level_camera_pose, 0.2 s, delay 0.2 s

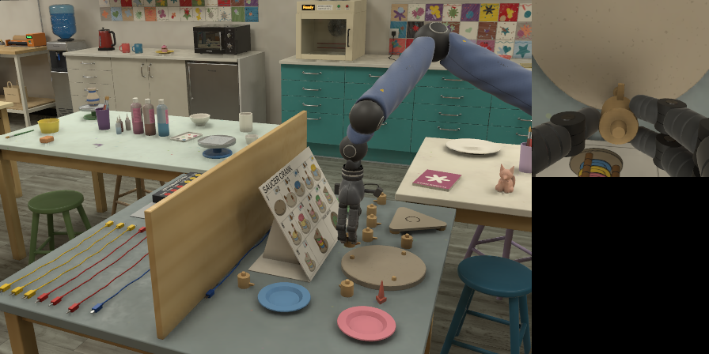R 232 690 1421, 0 100 0, -37 0 -93, 23, tips 0 -28 176, 15 17 178, -15 20 178. Base. Camera 786, -1 34 94, 100 2 0
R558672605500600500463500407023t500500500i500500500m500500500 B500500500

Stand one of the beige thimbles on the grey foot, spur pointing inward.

R560680605499600500464499407009t500511496i500493498m500491497
